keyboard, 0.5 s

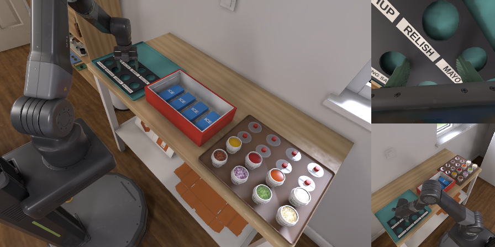R -253 670 908, 0 100 0, 99 0 12, 75. Base. Camera 689, 5 77 64, 100 -7 0

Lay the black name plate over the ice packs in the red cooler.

> d5 r61 s4 x9
